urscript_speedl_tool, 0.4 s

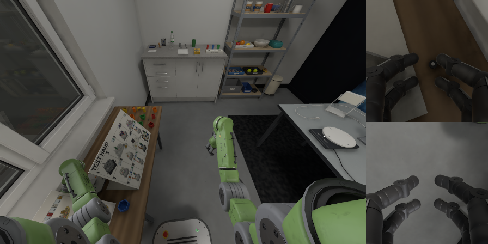R 202 703 410, 0 100 0, -94 0 -35, 20, tips 18 -18 146, 18 18 147, -18 17 146, -18 -17 146. L -577 763 82, -20 75 -64, -94 3 33, 22, tips 19 19 147, 18 -19 147, -18 -20 147, -18 19 147. Base. Camera 800, 0 73 69, 100 0 0

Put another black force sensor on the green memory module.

speedl(in_tool([0.000, 0.000, 0.000, 0.00, 0.00, 0.00]), a=5) # right
rq_move(213) # right
set_thumb([0.000, 0.000, 0.000]) # right
set_index([0.000, 0.000, 0.000]) # right
set_middle([0.000, 0.000, 0.000]) # right
set_ring([0.000, 0.000, 0.000]) # right
speedl(in_tool([0.015, 0.014, 0.027, -0.01, 0.30, 0.02]), a=5) # left
rq_move(210) # left
set_thumb([0.000, 0.000, 0.000]) # left
set_index([0.000, 0.000, 0.000]) # left
set_middle([0.000, 0.000, 0.000]) # left
set_ring([0.000, 0.000, 0.000]) # left
set_base([0.000, 0.000, 0.000])
